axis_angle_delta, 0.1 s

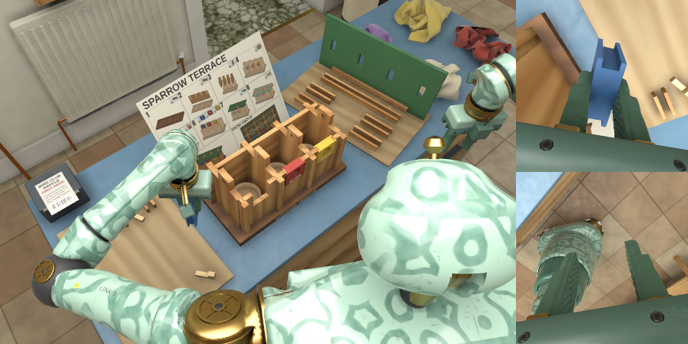R 415 -322 264, 1 0 -100, -1 -100 0, 44. L 384 300 191, 1 0 -100, 16 99 0, 21. Base. Camera -79 210 1005, 55 -8 -83, -14 -99 0

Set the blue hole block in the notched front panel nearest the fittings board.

right position: 0.0 0.0 0.0; rotation: 0.11 -0.63 -0.77 0.1
left position: -2.6 -2.3 2.9; rotation: 0.01 0.06 -1.00 9.0; gripper: 0.0
base: 0.0 0.0 0.0
